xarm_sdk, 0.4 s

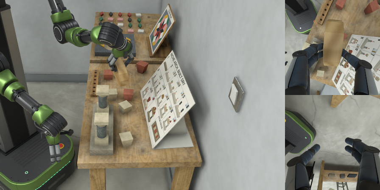R 517 -175 734, 0 -10 -99, 84 -54 6, 65, tips 0 -42 145, 12 40 146, -12 40 146. L 571 215 1025, -26 19 -95, 49 87 4, 35, tips 0 26 145, 12 -26 146, -12 -26 146. Base. Camera 1279 -694 1772, -42 66 -62, 82 57 7
right.set_servo_cartesian([517.2, -174.6, 734.3, 176.7, 5.1, 57.2])
right.set_gripper_position(436)
right.move_thumb(0.0, -41.5, 145.2)
right.move_index(11.5, 40.3, 146.3)
right.move_middle(-11.5, 40.3, 146.3)
left.set_servo_cartesian([570.8, 215.0, 1024.8, 177.5, -18.3, 151.4])
left.set_gripper_position(234)
left.move_thumb(0.0, 25.8, 144.7)
left.move_index(11.5, -26.1, 146.4)
left.move_middle(-11.5, -26.0, 146.4)
base.move(0.0, 0.0, 0.0)

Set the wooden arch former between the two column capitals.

right.set_servo_cartesian([517.2, -174.8, 734.4, 176.7, 5.0, 57.2])
right.set_gripper_position(438)
right.move_thumb(0.0, -41.8, 145.2)
right.move_index(11.5, 40.6, 146.3)
right.move_middle(-11.5, 40.6, 146.3)
left.set_servo_cartesian([601.4, 78.2, 1044.0, 180.1, -3.8, 133.9])
left.set_gripper_position(135)
left.move_thumb(0.0, 11.9, 140.4)
left.move_index(11.5, -14.1, 143.4)
left.move_middle(-11.5, -13.2, 143.3)
base.move(-0.1, 0.0, 0.0)
